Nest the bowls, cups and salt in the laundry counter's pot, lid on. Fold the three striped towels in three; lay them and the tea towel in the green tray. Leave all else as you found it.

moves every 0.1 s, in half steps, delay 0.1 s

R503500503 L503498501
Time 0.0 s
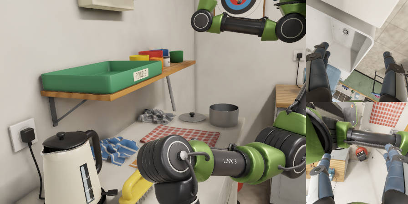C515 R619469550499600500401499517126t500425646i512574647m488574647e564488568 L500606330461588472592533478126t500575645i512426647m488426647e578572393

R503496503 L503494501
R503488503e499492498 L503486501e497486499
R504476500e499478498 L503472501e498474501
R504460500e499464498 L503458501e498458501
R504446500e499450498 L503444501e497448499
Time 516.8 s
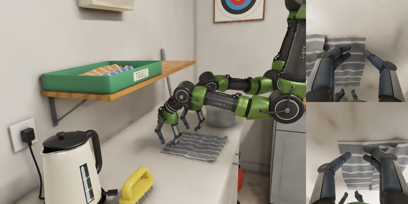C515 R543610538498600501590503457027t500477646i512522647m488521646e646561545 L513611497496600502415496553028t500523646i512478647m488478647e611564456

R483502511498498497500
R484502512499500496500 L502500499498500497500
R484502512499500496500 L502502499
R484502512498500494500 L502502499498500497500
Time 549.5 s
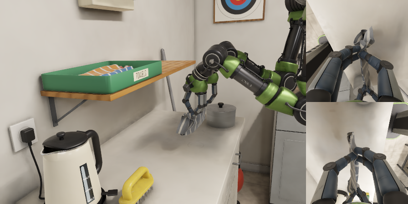C515 R559577527494600503592507462000t500491643i512502646m488502645e651562543 L540577488494600503428493569000t500513643i512500645m488501645e627565450

hold
hold
B500503500
B500512500
B500525500
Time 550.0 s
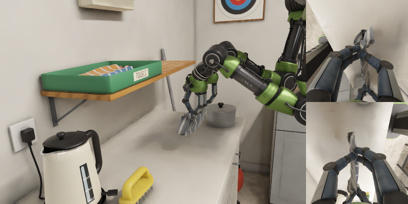C515 R558577526494600503592507462000t500491643i512502646m488502645e650562542 L539577488493600503428493569000t500513643i512500645m488501645e627565449

B500537500
B500547500
B500554500
B500559500
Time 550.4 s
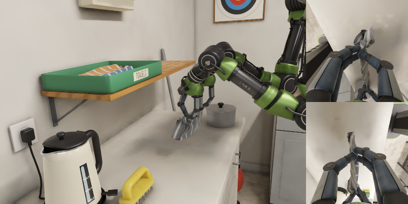C515 R550577509494600503592507462000t500491643i512502646m488502645e642562525 L531577471494600503428493569000t500513643i512500645m488501645e619565433

B500561500
B500560500
B500555500
B500548500
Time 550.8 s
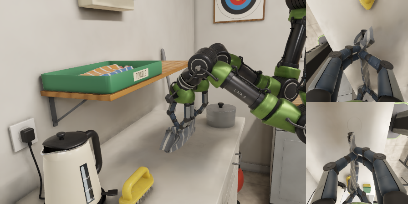C515 R540577489494600503592507462000t500491643i512502646m488502645e634562508 L521577451494600503428493569000t500513643i512500645m488501645e610565416

L504498505 B500540500
B500529500
B500517500
hold
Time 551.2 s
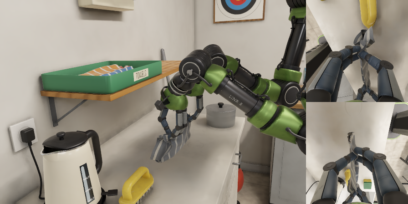C515 R533577475494600503592507462000t500491643i512502646m488502645e626562492 L514577436494600503428493569000t500513643i512500645m488501645e602565399

hold
hold
hold
hold
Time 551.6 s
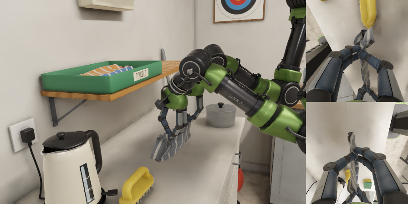C515 R534577476494600503592507462000t500491643i512502646m488502645e626562492 L515577438494600503428493569000t500513643i512500645m488501645e602565399

hold
hold
hold
hold
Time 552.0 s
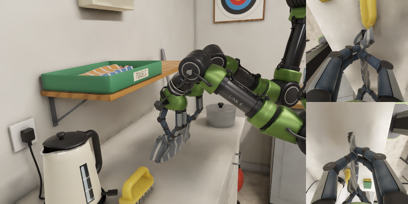C515 R533577475494600503592507462000t500491643i512502646m488502645e626562492 L514577437494600503428493569000t500513643i512500645m488501645e602565399

R499482506501500502500 L499482506501500502500
R492464506501500504500 L492464506501500504500
R485438510502500506500 L485438510502500506500
R479422512503500508500 L479420512503500508500
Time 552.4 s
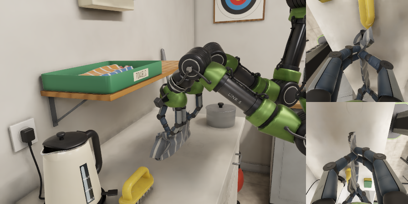C515 R533574476493600503592508462000t500491643i512502646m488502645e625562491 L513574438492600504428492569000t500513643i512500645m488501645e601565399

R476410514505500509500 L476408514503500508500
R474404516505500509500 L475402517505500509500
R474402516505500509500 L475400517505500509500
R475400517505500509500 L475400517505500509500
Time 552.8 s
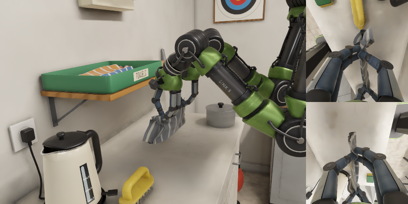C515 R528559478488599506592513462000t500491643i512502646m488502645e616559489 L509559440488599506428487568000t500513643i512500645m488501645e588564404

R477400516505500509500 L477400516505500509500
R477400516505500509500 L477398516505500509500
R476400514506500511500 L476398514503500510500
R476400514504500512500 L476398514504500512500
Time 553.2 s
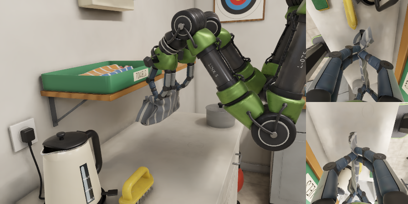C515 R523543481483598509591519462000t500491643i512502646m488502645e606555487 L504543443483598509429482568000t500513643i512500645m488501645e574561409

R477400513504500512500 L477398513504500512500
R479398512506500513500 L480398513507502512500
R480398511507500512500 L482398512507502512500
R482396509507500515500 L482398509507500512500
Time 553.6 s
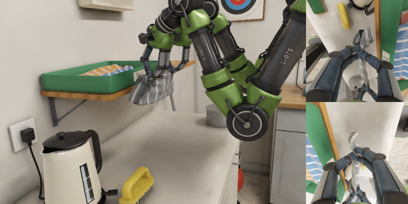C515 R519528483477597512589526463000t500491643i512502646m488502645e597549484 L500528445477597512431475568000t500513643i512500645m488501645e560556414

R482396509507500515500 L482398509506500513500
R482398509507500515500 L480398511507500515500
R479400512507500515500 L479400512507500515500
R473404514506500513500 L473402514507500515500
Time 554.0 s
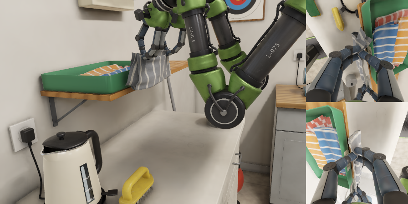C515 R516512484469594515587534464000t500491643i512502646m488502645e588542481 L497512447470594515433467567000t500513643i512500645m488501645e548548418

R461414521506500513500 L462414520506500513500
R449430525506500511500 L449428525504500512500
R436452533506500511500 L436450533505500509500
R429470539 L427468537505500509500
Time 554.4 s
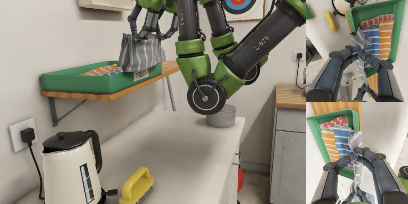C515 R508500488464591518585540466000t500491643i512502646m488502645e580534481 L489500450464592518435461565000t500513643i512500645m488501645e538540422

R423484541503500508500 L424484540
R421490542502500506500 L423492541503500508500
R423494541502500506500 L421494539
R424496540501500507500 L421496539502500506500
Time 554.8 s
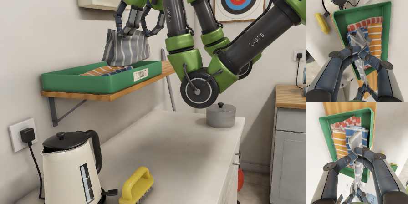C515 R497498494462590520584543466000t500491643i512502646m488502645e576531484 L478498456462590519436459565000t500513643i512500645m488501645e536537424

R426500538502500506500 L423498538502500506500
R426502538502500506500 L427502537502500506500
R429506536 L429504536
R432508536501500504500 L433508535501500504500
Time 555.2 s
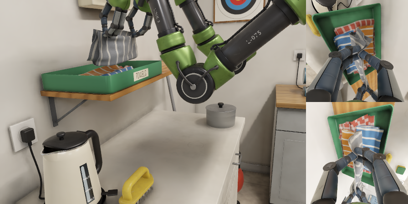C515 R485498500460589521583545466000t500491643i512502646m488502645e573527488 L466498462460589520437457564000t500513643i512500645m488501645e534534426

R438512534 L436512533
R439516533 L439516533
R444518532 L442518530
R444520529 L444518529
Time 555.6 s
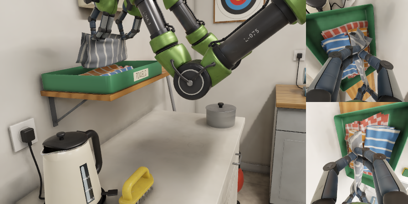C515 R473501506459589521582546467000t500491643i512502646m488502645e569523493 L454501468459589520437456564000t500513643i512500645m488501645e532531427

R447520529 L446518528
R448520528 L448518528501500502500
R457516524 L457516524
R468512520 L468512518
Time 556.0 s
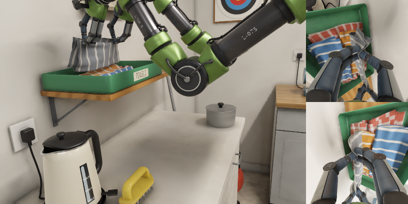C515 R464504510459589521582546467000t500491643i512502646m488502645e567520495 L445504472459589521437456564000t500513643i512500645m488501645e530529428

R482506512 L482506512
hold
hold
hold
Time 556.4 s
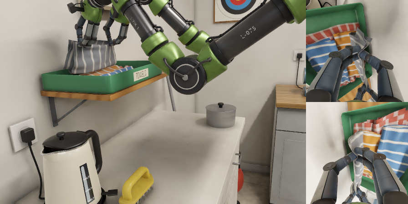C515 R461505512458589521582546467000t500491643i512502646m488502645e566519496 L442505474459589521437456564000t500513643i512500645m488501645e530528429

hold
hold
hold
hold
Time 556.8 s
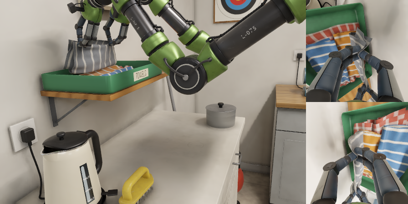C515 R461505512458588521582547467000t500491643i512502646m488502645e566519496 L442505474458588521438455564000t500513643i512500645m488501645e530529429

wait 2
R501502504 L500502503
R495508507 L492508506
R486514511499500498500 L485514510
R480520513 L480520513499500498500
R482524512498500497500 L482524512498500497500
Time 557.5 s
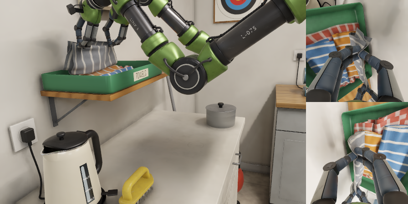C515 R460506512458588521582547467000t500491643i512502646m488502645e566519496 L441506474458588521438455564000t500513643i512500645m488501645e530528429

R487528510498500497500 L486528508496500495500
R497528505496500495500 L495528504498500494500
R507528502497500492500 L506528501498500494500
R518526496497500492500 L516524495498500494500
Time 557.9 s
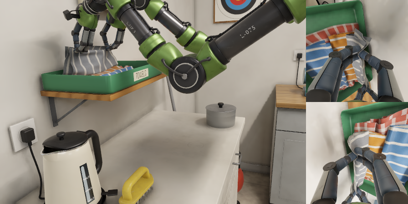C515 R457511514461590520583544466000t500491643i512502646m488502645e566518498 L438511476461590519436458565000t500513643i512500645m488501645e529528429

R522524493497500492500 L524522491498500494500
R527522489498500494500 L528520490498500494500
R530518489498500494500 L530518489497500492500
R531518488498500494500 L530520489
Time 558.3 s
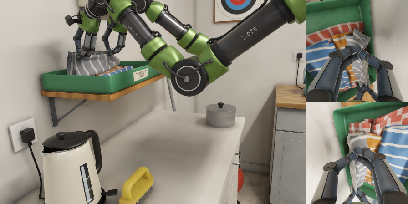C515 R460515513464591518585540465000t500491643i512502646m488502645e567520497 L440515474463591519435461565000t500513643i512500645m488501645e531530428

R530520489496500495500 L530518489496500495500
R530520489496500495500 L528520488496500495500
R530520489 L531520488
R531520488 L531520488
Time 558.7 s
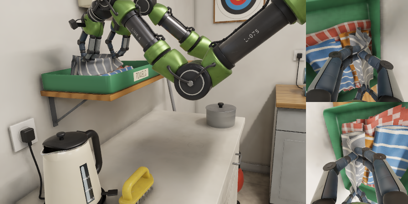C515 R464518510466593517586538465000t500491643i512502646m488502645e569523497 L445518472466593517434464566000t500513643i512500645m488501645e533533427

R531520488 L530518489499500498500
R530518489 L528518488
R530518489 L528518488
R527516489 L527518489
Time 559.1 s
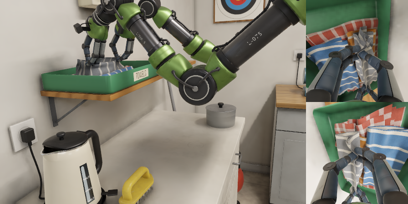C515 R468522508467593516586537465000t500491643i512502646m488502645e573528496 L449522470467593516434465566000t500513643i512500645m488501645e536537426

R527516489 L528516490501500502500
R522512493501500502500 L522512493
R519510495 L519510495
L513504497
